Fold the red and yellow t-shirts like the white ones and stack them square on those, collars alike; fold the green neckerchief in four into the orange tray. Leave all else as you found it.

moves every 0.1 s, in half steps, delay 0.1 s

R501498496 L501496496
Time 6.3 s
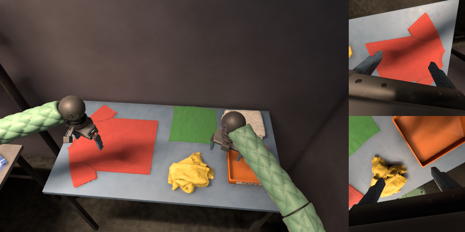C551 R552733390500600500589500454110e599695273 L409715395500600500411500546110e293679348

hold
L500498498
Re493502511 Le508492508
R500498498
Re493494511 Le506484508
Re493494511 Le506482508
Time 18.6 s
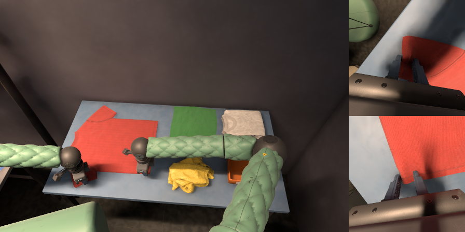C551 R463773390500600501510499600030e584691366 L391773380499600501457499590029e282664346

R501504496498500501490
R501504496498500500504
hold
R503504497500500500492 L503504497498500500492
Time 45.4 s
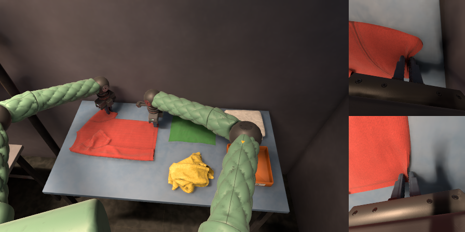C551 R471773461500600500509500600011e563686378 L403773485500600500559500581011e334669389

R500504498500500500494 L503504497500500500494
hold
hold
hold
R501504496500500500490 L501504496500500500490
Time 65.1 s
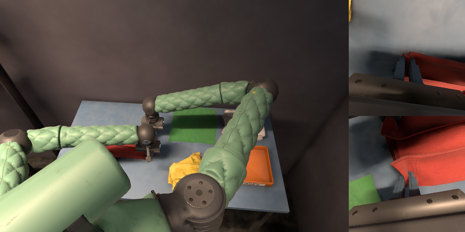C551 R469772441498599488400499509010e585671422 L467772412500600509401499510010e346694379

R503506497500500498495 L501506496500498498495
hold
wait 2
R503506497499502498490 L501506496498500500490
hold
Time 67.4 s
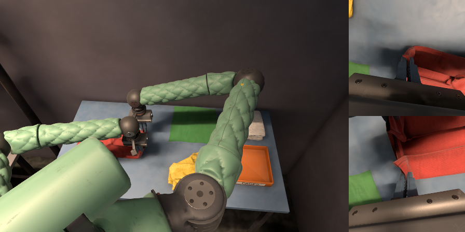C551 R457759442509599487401510509004e572665429 L454759413510599508401510510004e331689372

R458456502500500490500 L458456502500500490500e454488470
R456454502500500490500 L456456502500500490500
R456454502499498489500 L456454504499500489500
R454452503499498489500 L456454502499500489500
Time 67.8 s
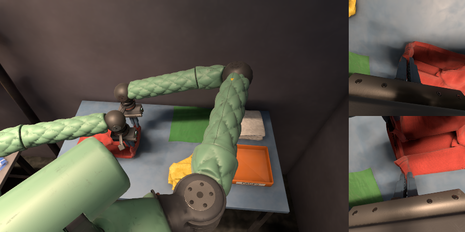C551 R448750443515598486402517509004e561661434 L445750414518598508402517510004e320686365

R454454503499500489500 L454454501499502489500
R452454501499500489500e429478520 L452454503499502489500
R452452503500500490500 L452452505499500489500
R452454503501498488500 L452456503499500489500
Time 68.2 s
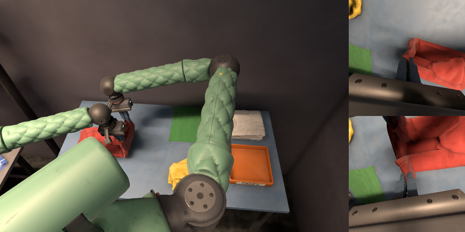C551 R438740444523596485403524508004e549656438 L435740415525597506404525511004e310683356

R456462502499500489500 L456462502500500490500
R469474501499500494500 L471476499499500494500
L490490498
hold
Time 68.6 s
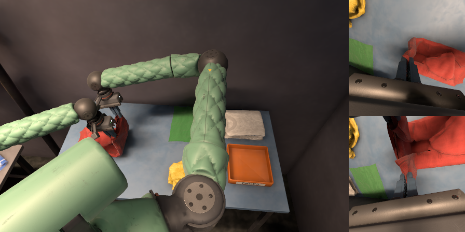C551 R430734445529595485405530507004e537652440 L427734416531595506405530510004e302681349

hold
hold
hold
R497498495 L497498497
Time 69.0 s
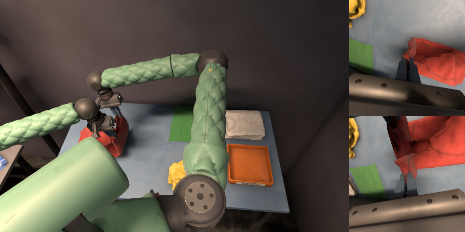C551 R430734445528595485405530507004e537652441 L427734416530595506405530510004e302681349

hold
hold
hold
hold
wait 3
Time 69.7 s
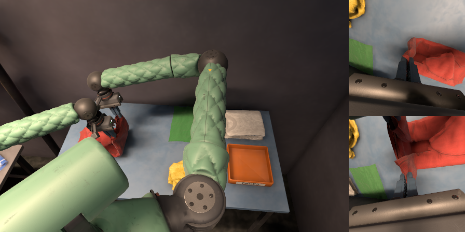C551 R430734445529595485405530507004e537652441 L427734416531595506405530510004e302681349

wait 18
R480488499499500494500 L480490499499500494500e484500482
R458482502499500489500 L458484502500500490500
R446490503499498487500 L446490503501500488500
R446506501499498487500e416510508 L448506502499500487500
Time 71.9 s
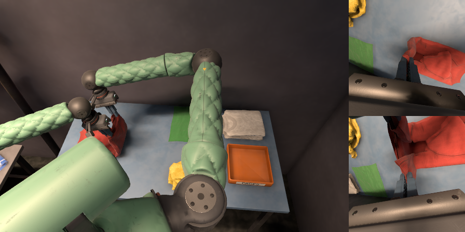C551 R424732445533593484406534507004e531651442 L422732416535594506407534510004e298680345

R452520503501500488500e414514506 L452518503499502489500
R453528505500500490500e415522504 L452528505499502489500
R454532503500498490500e413530501 L454534503499500489500
R456534504500498490500e418528498 L454534501500500490500
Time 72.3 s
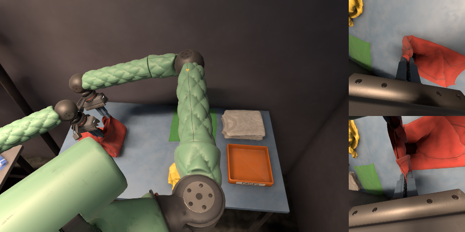C551 R414737446541590484410542506004e515653443 L411737417543590504410542511004e292685335

R454536501499500489500e415530495 L454536503500500490500
R454536503499500489500 L456536504499500489500
R456538504500498490500 L456536504499500489500
R460536504500498490500 L458534504500500490500
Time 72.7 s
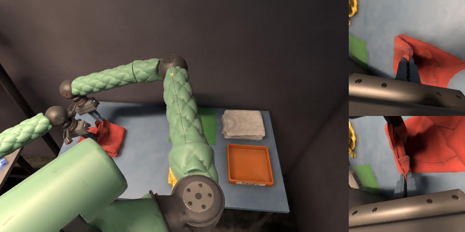C551 R403746447548586483413550505004e499658442 L400746418550587503414549511004e287691325

R462534503500500492500 L460536503500500490500
R460534503500500492500 L462536503499500489500
R462532503500500492500 L464534504500500492500e498522481
R465534502500498492500 L464532504500500492500
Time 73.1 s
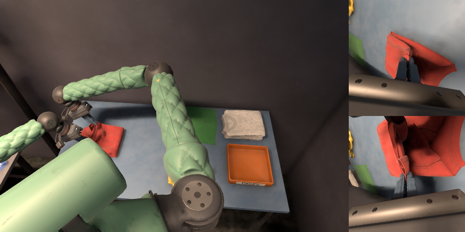C551 R394754448554582483417555505004e484664440 L391754419556583503418556510004e285697318

R467530502500498492500 L467530502500500492500
R468530503500500492500 L466528504499500494500
R468528503500500492500e425536471 L468526503499500494500
R470526503499498494500e429532470 L470528503499500494500
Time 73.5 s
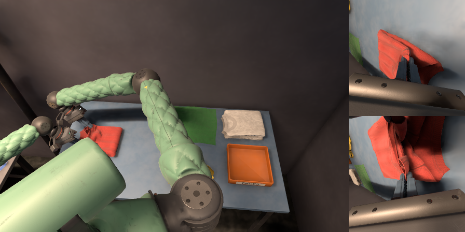C551 R387761449559579483420560504004e472670436 L384760420560580503421560510004e284700313

R473522502499498494500e433534469 L473524502499500494500
R479520501499500494500 L477520501499500494500
R488512499 L487510501
hold
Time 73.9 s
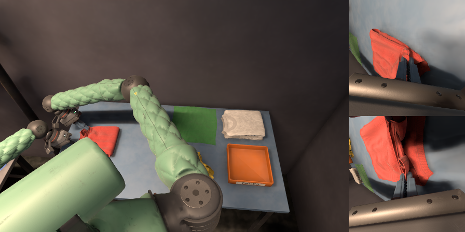C551 R380767450563576482424564503004e461675431 L377767421565576502424564510004e283704309

hold
hold
hold
R500496498
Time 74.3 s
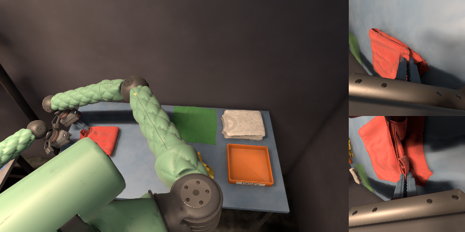C551 R380767450563576483423564503004e460676431 L377767421564576502424564510004e283704309

hold
L504496501
R504496501
hold
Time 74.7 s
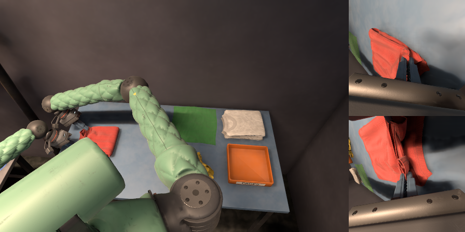C551 R380767450563576483423564503004e460676431 L377767421565576502424564510004e283704309

hold
hold
R503494497500500500510 L502496499500502500510
R503492497500500500518 L502494499500502500518
R502492499 L502492499500500500500
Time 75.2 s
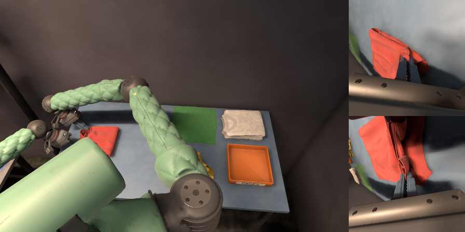C551 R380767450563576482423564503004e460675431 L377767421564576502424564511004e284704309

R502492500500500500505 L502490499500498500506
R500490500 L500490498
R498490500 L496492499
R488492499501500502500 L487492501500500502500
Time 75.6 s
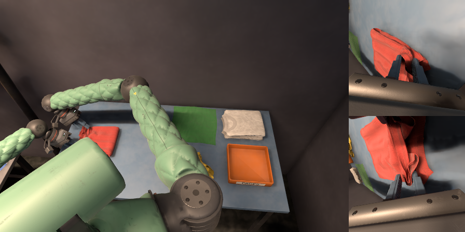C551 R379765450563576482423564503026e460675431 L377765421565576502424564510026e283704309

R475492500501500506503 L475492502501500506503
R465490502501500513500 L462488503501500513500
R462488503502500519504 L460486503502500519504
R473486502503502523500e500498498 L475484502502500525500
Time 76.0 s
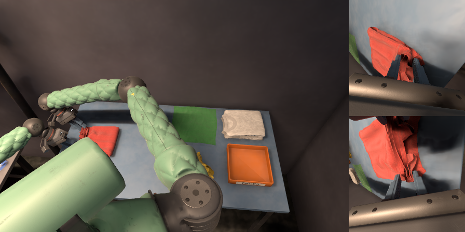C551 R374764450559579483421561504029e457675430 L371764422561579503421560510029e282701308

R492486500503502528505e524494512 L492486500501500529505
R502484500503502532500e543496519 L500486498501498529500e504468532
R504486499501502531505 L504486499501498529505
R504488499501504529500 L504488499501500531500
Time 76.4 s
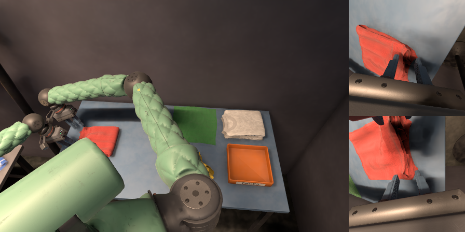C551 R370762451542589484410544505038e466671434 L368762422544590504411544510038e281694311

R505490497499504529506 L505492497499500531506
R507492498499502529500 L505490497499500529500
R507490498499502531505 L507490498499500529505
R509490498499504531500 L509488498499500531500
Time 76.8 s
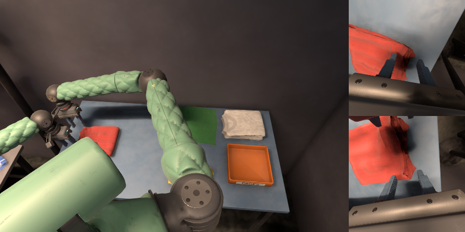C551 R371760451522596483403523507049e480671438 L368760422523597504403523510049e283688318

R511488499499504529500e555514510 L511488499501500529500
R509490498501502523500 L509492498501500523500e519486540
R505492497501500515500 L507494498499500514500e515490531
R502494499 L502494499500498508500
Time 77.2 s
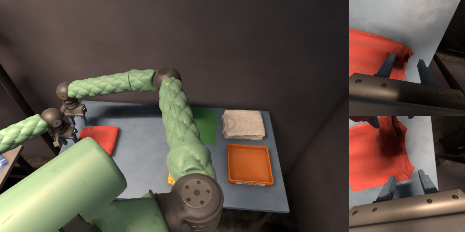C551 R372759451503598483401505509054e493672441 L369759422505600504401505510054e285683325

R502498499500500502503 L500498498499500504503
L502498499500500500500
hold
L502496499
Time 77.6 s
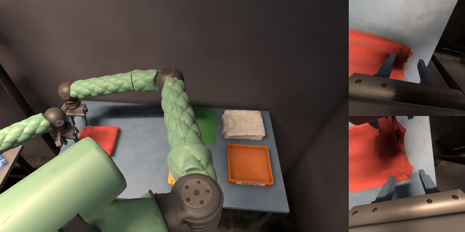C551 R372758451499599483400500509057e495673441 L370758422500600504400500510056e286682327

hold
hold
hold
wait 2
R504498499
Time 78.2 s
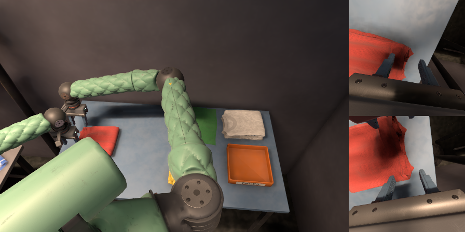C551 R372758451499599483400500509057e495673441 L370758422500600504400500509057e286682327

hold
hold
hold
R502506499500500498500 L504506499
R504516499 L504516499499500498500
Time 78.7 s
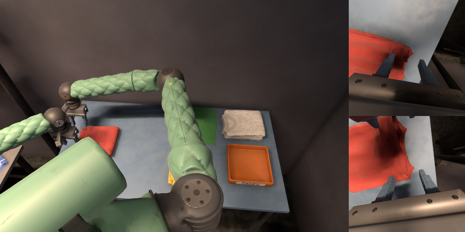C551 R373758451499599483400500509057e496673441 L370758422500600504400500509057e286682327

R504524499499500496500 L504524499498500493500
R506528499499500494500 L504528501498500493500
R504530499502500492500 L506532499499500494500
R504530499502500492500 L506530499499500494500
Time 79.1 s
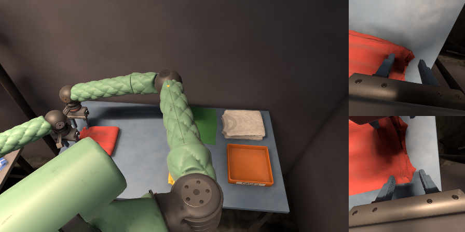C551 R373765451503598483401504509057e493676440 L370764422505600502401504509057e287686326

R505530497501498494500 L504530499498500493500
R506530499501498494500 L506530499498500493500
R506522499501500494500e471516493 L506522499e509516506
R504514499e475512494 L504514499500500498500e507512506
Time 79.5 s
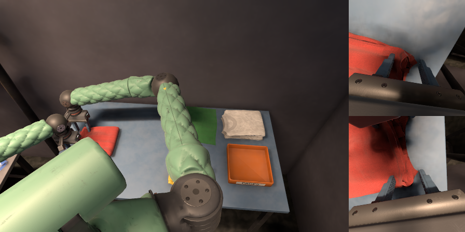C551 R374772451508598484401509509057e490679439 L371771422510600501401510509057e287690326

R502506499500500500497 L502506499500500498497e506508508
hold
hold
hold
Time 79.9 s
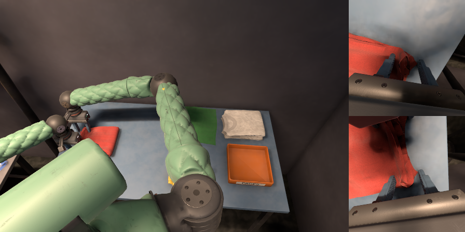C551 R374772451509598484401510509054e489679439 L371772422511599501401511509054e287691325

hold
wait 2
R502506499500500500503 L500504500500500502503
hold
hold
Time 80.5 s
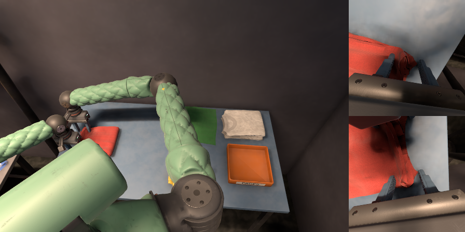C551 R374772451510598484401511509056e488679439 L371772422511599501401511509056e287691326

L502504499
hold
L502504499501502502497
hold
R500506498500500502490 L502504499500500500490
R500506498500500502490
